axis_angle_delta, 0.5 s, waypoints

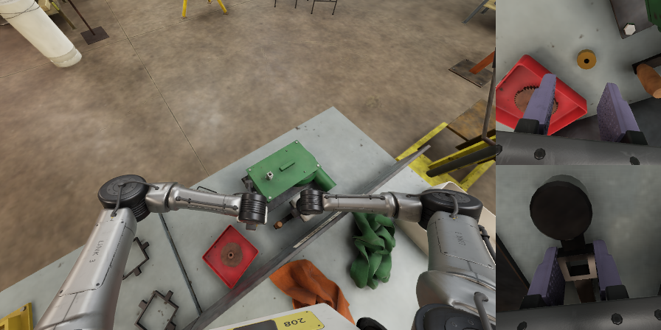R 308 -249 12, 0 0 -100, -92 -39 0, 32. L 303 -39 119, 0 0 -100, -26 -97 0, 46. Base. Camera 220 -11 753, 42 -8 -90, -18 -98 0

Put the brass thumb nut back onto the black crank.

right position: 0.0 0.0 0.0; rotation: 0.12 -0.84 -0.53 0.1; gripper: 0.0
left position: -1.3 -1.2 -4.7; rotation: 0.01 -0.01 -1.00 6.0
base: 0.0 0.0 0.0
